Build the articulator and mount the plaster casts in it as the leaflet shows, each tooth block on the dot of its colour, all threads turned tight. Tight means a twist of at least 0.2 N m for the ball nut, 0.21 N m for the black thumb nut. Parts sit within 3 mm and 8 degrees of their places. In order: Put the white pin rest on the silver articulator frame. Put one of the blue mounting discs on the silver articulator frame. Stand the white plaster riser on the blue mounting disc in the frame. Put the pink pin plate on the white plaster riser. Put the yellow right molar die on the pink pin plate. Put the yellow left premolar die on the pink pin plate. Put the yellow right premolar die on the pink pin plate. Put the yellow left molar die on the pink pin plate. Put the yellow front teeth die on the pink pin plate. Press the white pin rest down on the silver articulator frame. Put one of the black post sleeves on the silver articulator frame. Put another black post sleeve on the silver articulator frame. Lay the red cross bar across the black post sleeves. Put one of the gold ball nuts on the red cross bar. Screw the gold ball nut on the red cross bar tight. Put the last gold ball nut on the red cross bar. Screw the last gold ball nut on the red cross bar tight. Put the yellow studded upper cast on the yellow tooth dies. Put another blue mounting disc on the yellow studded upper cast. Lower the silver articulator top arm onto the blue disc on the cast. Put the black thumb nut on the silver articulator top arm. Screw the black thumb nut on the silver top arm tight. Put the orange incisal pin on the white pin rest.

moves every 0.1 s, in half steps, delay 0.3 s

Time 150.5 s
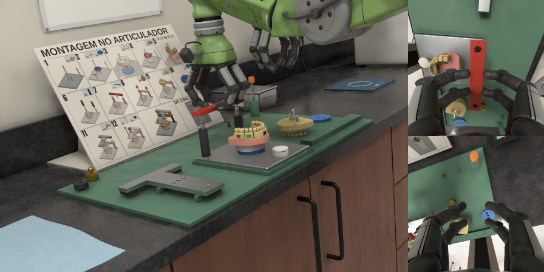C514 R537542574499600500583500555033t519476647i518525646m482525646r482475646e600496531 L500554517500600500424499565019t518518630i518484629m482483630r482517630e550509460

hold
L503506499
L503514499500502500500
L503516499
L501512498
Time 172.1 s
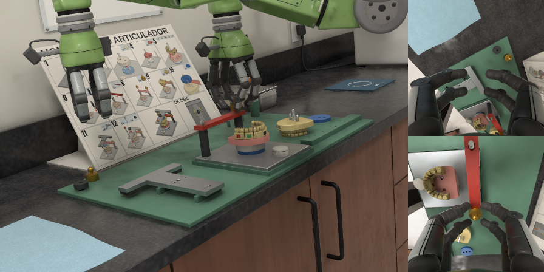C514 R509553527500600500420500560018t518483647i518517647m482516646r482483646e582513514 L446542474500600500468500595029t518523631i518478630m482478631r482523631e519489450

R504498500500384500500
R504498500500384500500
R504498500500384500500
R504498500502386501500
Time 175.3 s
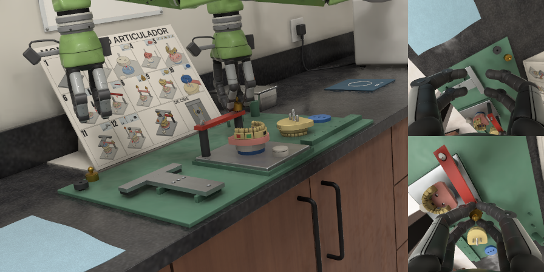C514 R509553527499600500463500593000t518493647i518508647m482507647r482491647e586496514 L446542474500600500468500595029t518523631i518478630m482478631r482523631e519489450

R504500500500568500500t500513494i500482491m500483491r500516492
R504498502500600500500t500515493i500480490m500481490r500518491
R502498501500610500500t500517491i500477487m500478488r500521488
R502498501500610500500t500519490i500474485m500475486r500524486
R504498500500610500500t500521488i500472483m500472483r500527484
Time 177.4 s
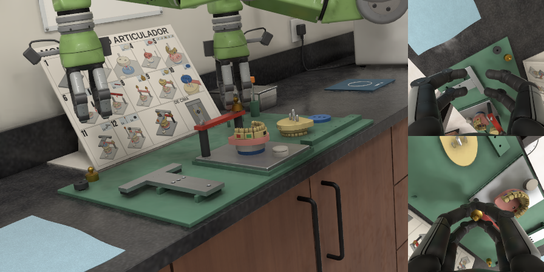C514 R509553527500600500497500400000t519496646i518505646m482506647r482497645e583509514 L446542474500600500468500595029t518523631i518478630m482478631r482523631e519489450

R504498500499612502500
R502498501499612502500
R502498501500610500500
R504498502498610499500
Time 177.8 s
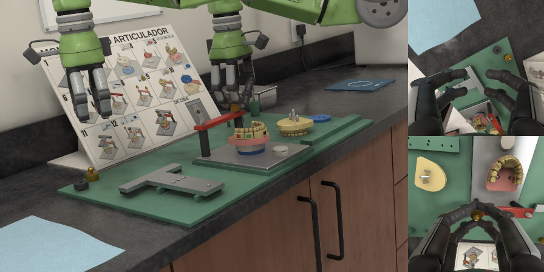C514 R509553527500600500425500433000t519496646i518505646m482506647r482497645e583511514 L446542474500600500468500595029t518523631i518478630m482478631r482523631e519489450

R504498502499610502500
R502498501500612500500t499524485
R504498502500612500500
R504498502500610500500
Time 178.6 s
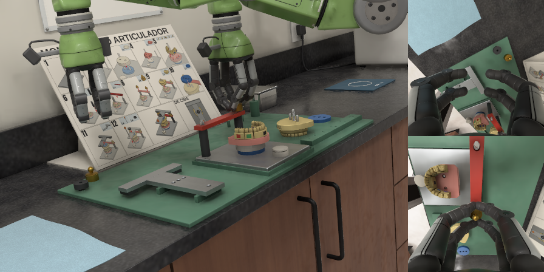C514 R509553527500600500436500576000t519496646i518505646m482506647r482497645e582513514 L446542474500600500468500595029t518523631i518478630m482478631r482523631e519489450

R504498500i500511501
Ri500509502m500508501r500490503
hold
Rr500498500
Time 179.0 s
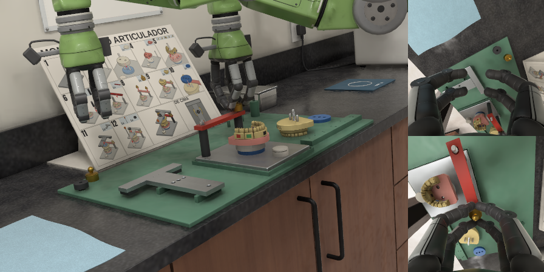C514 R509553527500600500444500583001t519490646i518508645m482509645r482493644e582513514 L446542475500600500468500595029t518523631i518478630m482478631r482523631e519489450

hold
hold
R504498500499456502500
R504498500499410502500
R504498500500390500500
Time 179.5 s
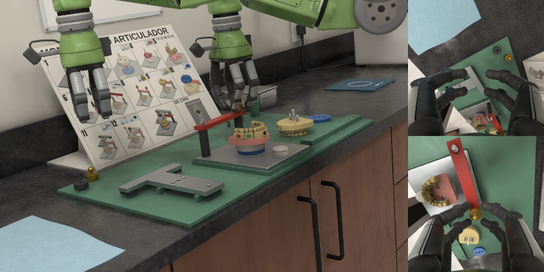C514 R509553527500600500444500583017t519483646i518516647m482516646r482483646e582513514 L446542474500600500468500595029t518523631i518478630m482478631r482523631e519489450

R504498500500390500500
R503498499500390500500
R504500500502390501500
R504498500502390501500
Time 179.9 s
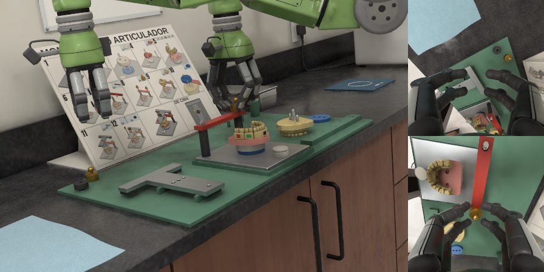C514 R509553527500600500407500536017t519483646i518516647m482516646r482483646e582513514 L446542474500600500468500595029t518523631i518478630m482478631r482523631e519489450

R504498500500390500500
R503498499500390500500
R502498501500390500500
R504498500500388500500
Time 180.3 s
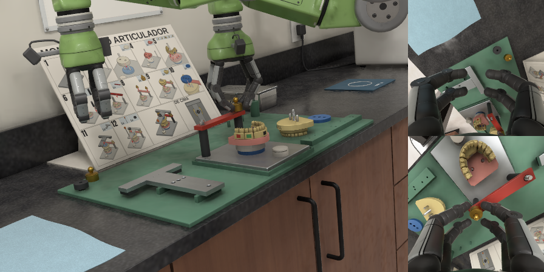C514 R509553527500600500410500457017t519483646i518516647m482516646r482483646e583512514 L446542474500600500468500595029t518523631i518478630m482478631r482523631e519489450

R504498500500390500500
R504498500500390500500
R503498499500390500500
R503496499502390501500
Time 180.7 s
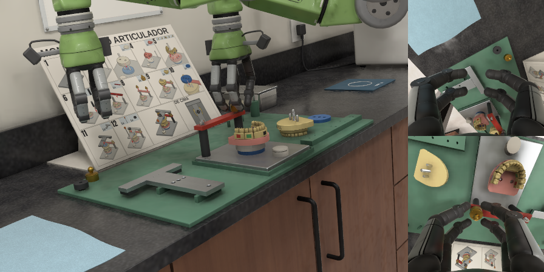C514 R509553527500600500459500409017t519483646i518516647m482516646r482483646e583510514 L446542474500600500468500595029t518523631i518478630m482478631r482523631e519489450

R504498500502390501500
R504498500500390500500
R504498502500390500500
R504498502500390500500
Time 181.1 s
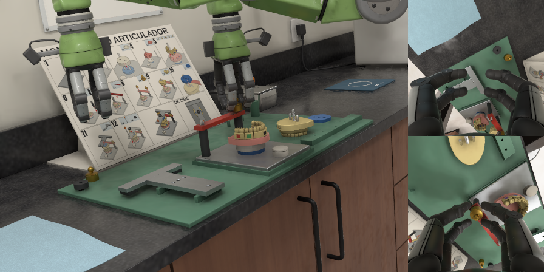C514 R509553527500600500537500407017t519483646i518516647m482516646r482483646e583508514 L446542474500600500468500595029t518523631i518478630m482478631r482523631e519489450

R503498499500390500500
R503498499500390500500
R504500500500390500500
R504498500499388502500
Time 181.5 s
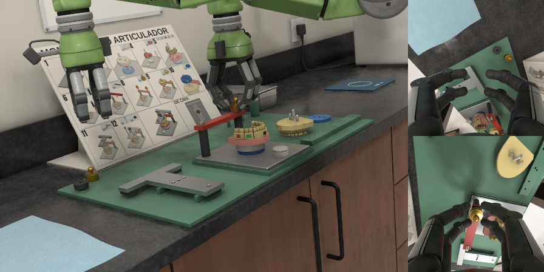C514 R509553527500600500593500463017t519483646i518516647m482516646r482483646e584506514 L446542474500600500468500595029t518523631i518478630m482478631r482523631e519489450

R504498500499390502500
R504498500500390500500
R504498500500390500500
R502498501500390500500
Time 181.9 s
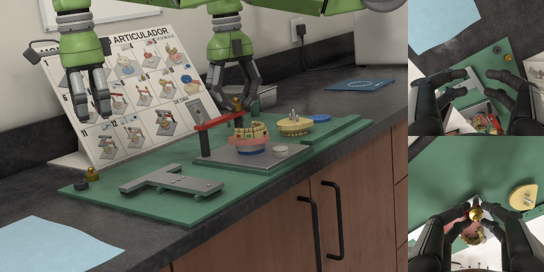C514 R509553527500600500586500550017t519483646i518516647m482516646r482483646e585502514 L446542474500600500468500595029t518523631i518478630m482478631r482523631e519489450

R502498501500390500500t500502500i500497500m500498500r500502500
R503498499499388502500t500504500i500495500m500496500r500504500
R504498500499396502500t500504500i500495500m500495500r500504500
R504498500500436500500t500504500i500494500m500495500r500505500
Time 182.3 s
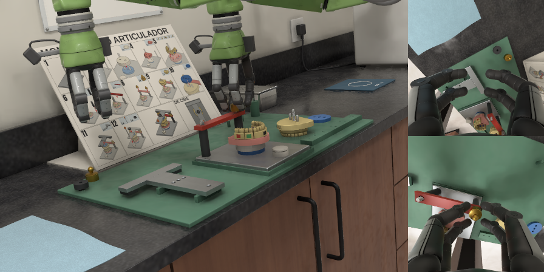C514 R509553527500600500524500597017t519483646i518516647m482516646r482483646e585499514 L446542474500600500468500595029t518523631i518478630m482478631r482523631e519489450

R504498502500476500500t500504500i500494500m500495500r500505500
R503498499t500504500i500494500m500495500
Rt500504500i500494500m500495500r500505500
Rt500504500m500495500r500505500
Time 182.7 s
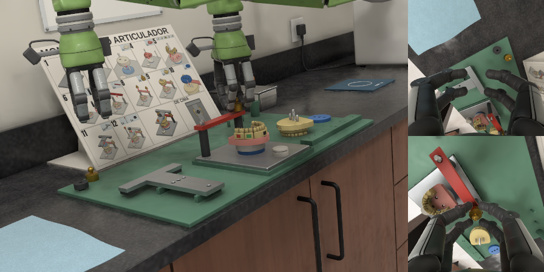C514 R509553527500600500466500594007t519488646i518511647m482511646r482488646e585497514 L446542474500600500468500595029t518523631i518478630m482478631r482523631e519489450

Rt500504500m500496500r500505500
R504498500500524500500t500504498i500492496m500494497r500506497
R504498500500566500500t500511494i500481490m500484491r500516491
R504498502502598501500t500516490i500473483m500475485r500524485
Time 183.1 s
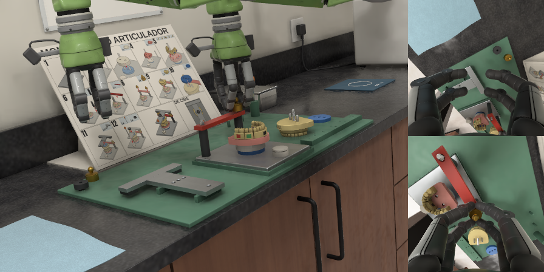C514 R509553527500600500465500594000t519492647i518506647m482507647r482492647e585497514 L446542474500600500468500595029t518523631i518478630m482478631r482523631e519489450

R504498502502610501500t500521488i500470480m500471481r500529482
R504498500500612500500t499522488i500469479m500468479r500531480
R503498499499612502500t499523487i500468478m500467478r500532479
R503498499499612502500
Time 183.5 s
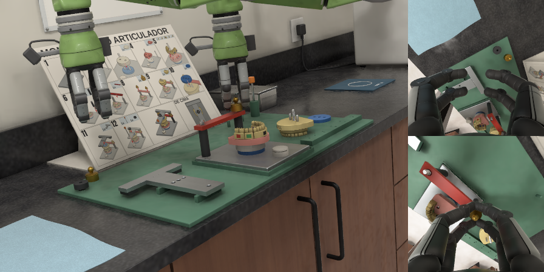C514 R509553527500600500505500600000t519494645i518502645m482505646r482494646e585499514 L446542474500600500468500595029t518523631i518478630m482478631r482523631e519489450

R503498499500612500500i500467477
R502498501500610500500i500468477
R502498501500610500500i500466476
R502498501500612500500i500467477
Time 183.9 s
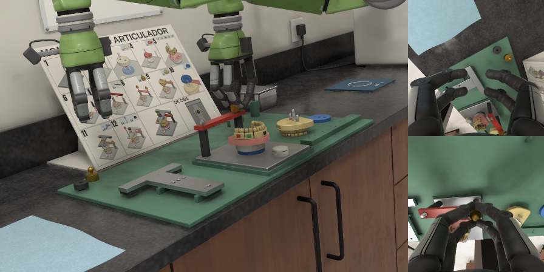C514 R509553527499600500583501556000t519494646i518503646m482505646r482495645e585503514 L446542474500600500468500595029t518523631i518478630m482478631r482523631e519489450

R502498501500612500500
R502498501500610500500
R504498502500612500500
R504498502500612500500
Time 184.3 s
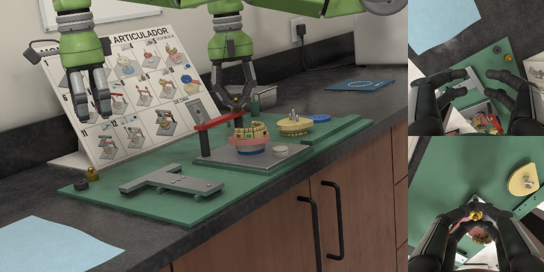C514 R509553527500600500599500489000t519494646i518503646m482505646r482495645e584505514 L446542474500600500468500595029t518523631i518478630m482478631r482523631e519489450

R503498504500612500500
R504498502500610500500
R504498502500612500500
R504498502500612500500
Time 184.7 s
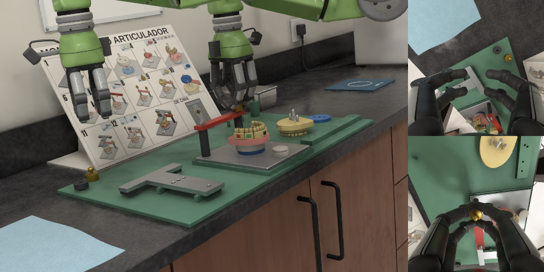C514 R509553527500600500552500414000t519494646i518503646m482505646r482495645e584508514 L446542474500600500468500595029t518523631i518478630m482478631r482523631e519489450

R504498502500610500500
R504498502500610500500
R504498502500612500500
R504498500499612502500
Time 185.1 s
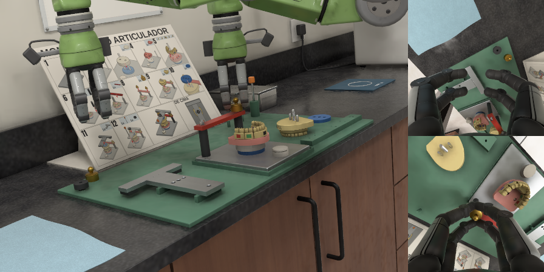C514 R509553527500600500473500404000t519494646i518503646m482505646r482495645e583510514 L446542474500600500468500595029t518523631i518478630m482478631r482523631e519489450

R504498500499610502500
R502498501500610500500
R502498501500612500500
R504498502500612500500
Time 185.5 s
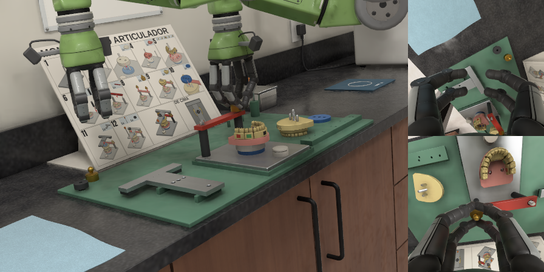C514 R509553527499600500412500453000t519494646i518503646m482505646r482495645e583512514 L446542474500600500468500595029t518523631i518478630m482478631r482523631e519489450

R504498502500612500500
R502498501500610500500
R502498501499612502500
R504498502499588502500t500521488i500471480m500471481r500528482
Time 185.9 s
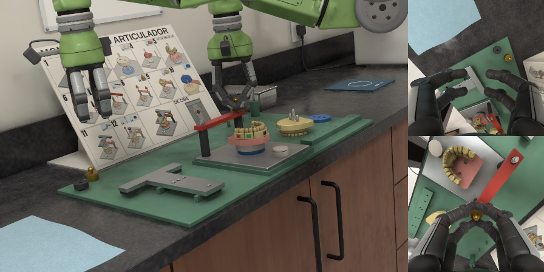C514 R509553527500600500405500531000t519494646i518503646m482505646r482495645e582513514 L446542474500600500468500595029t518523631i518478630m482478631r482523631e519489450

R504498500500544500500t500509494i500487490m500486491r500514492
R504500500t500495499i500506498m500505499r500495499
Rt499490501i500513501m500512501r500489502
Ri500512502r500489502
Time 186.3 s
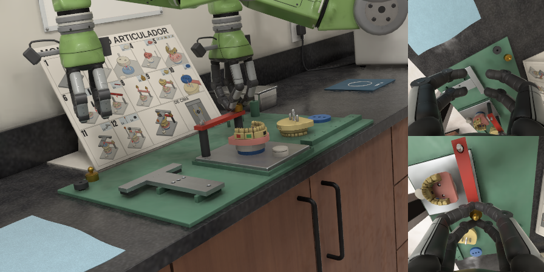C514 R509553527500600500447500585000t519494646i518503646m482505646r482495645e582514514 L446542474500600500468500595029t518523631i518478630m482478631r482523631e519489450

Ri500511502r500491502
Ri500505501
Ri500502500
hold
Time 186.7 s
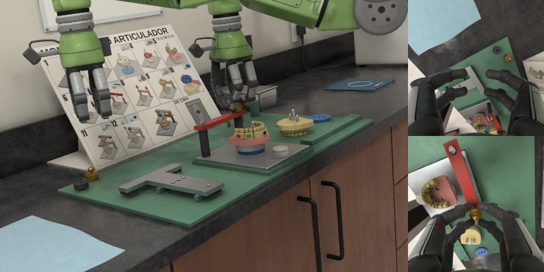C514 R509553527500600500448500585011t518486646i518512646m482513646r482487646e582514514 L446542474500600500468500595029t518523631i518478630m482478631r482523631e519489450

hold
R504498500500456500500
R504498500500410500500
R504498502500390500500
R502498501500390500500
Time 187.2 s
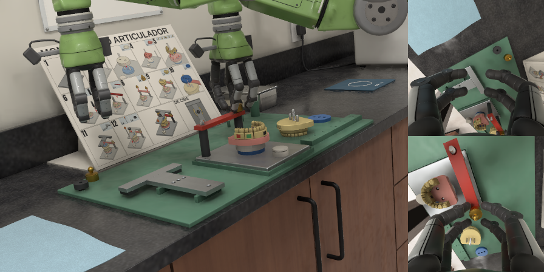C514 R509553527500600500448500585017t518484647i518517647m482516647r482483647e582514514 L446542474500600500468500595029t518523631i518478630m482478631r482523631e519489450

R504498500500390500500
R505498498499388502500
R504498500500388500500
R502498501500388500500
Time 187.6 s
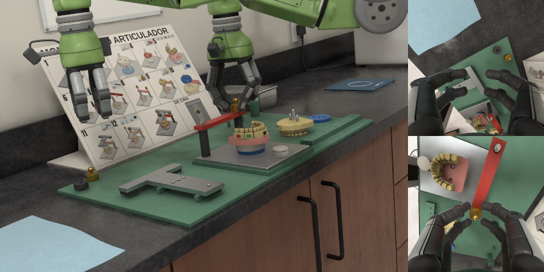C514 R509553527500600500405500530017t518484647i518517647m482517647r482483647e582513514 L446542474500600500468500595029t518523631i518478630m482478631r482523631e519489450

R503498499500390500500
R504498500500390500500
R504496500500390500500
R504498500500390500500
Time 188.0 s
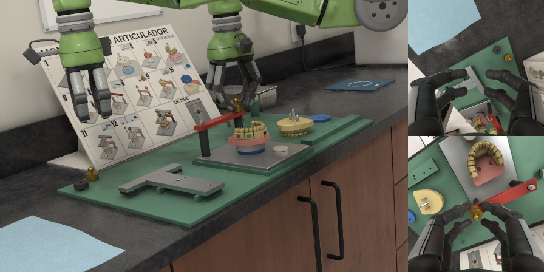C514 R509553527500600500418500443017t518484647i518517647m482517647r482483647e583512514 L446542474500600500468500595029t518523631i518478630m482478631r482523631e519489450

R504498500500388500500
R503498499502388501500
R503498499499390502500
R503498499500390500500
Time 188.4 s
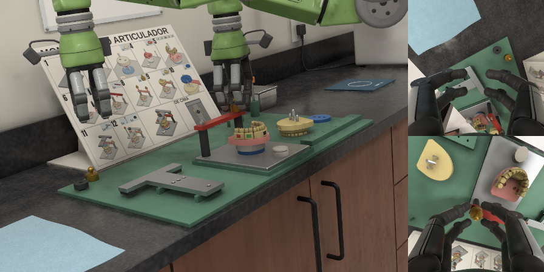C514 R509553527500600500485500401017t518484647i518517647m482517647r482483647e583510514 L446542474500600500468500595029t518523631i518478630m482478631r482523631e519489450

R504498502500390500500
R504498500500388500500
R504498500499388502500
R504498500502390501500
